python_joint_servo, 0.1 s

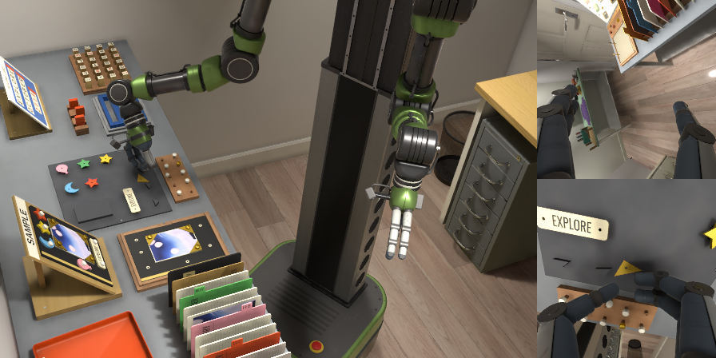R joints 51 4 71 35 -102 52, 343 -439 36, 2 6 -100, -24 -97 -7, 17, tips 0 -17 130, 12 17 130, -12 16 130. L joints 26 -18 138 0 -110 -1, 404 373 321, 69 32 -65, -59 -28 -76, 126, tips 0 75 145, 12 -74 147, -12 -74 147. Torso joints 821. Base. Camera 1414 688 1434, -62 -40 -68, -60 80 8
right.servo_j([0.897, 0.071, 1.238, 0.603, -1.789, 0.900])
right.gripper.move(0.017)
right.move_thumb(0.000, -0.017, 0.130)
right.move_index(0.012, 0.017, 0.130)
right.move_middle(-0.012, 0.016, 0.130)
left.servo_j([0.449, -0.322, 2.410, 0.006, -1.923, -0.012])
left.gripper.move(0.126)
left.move_thumb(0.000, 0.075, 0.145)
left.move_index(0.012, -0.074, 0.147)
left.move_middle(-0.012, -0.074, 0.147)
torso.move(0.821)
base.move(0.000, 0.000, 0.000)

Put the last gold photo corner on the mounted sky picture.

right.servo_j([0.822, 0.163, 1.119, 0.420, -1.935, 0.600])
right.move_thumb(0.000, -0.018, 0.130)
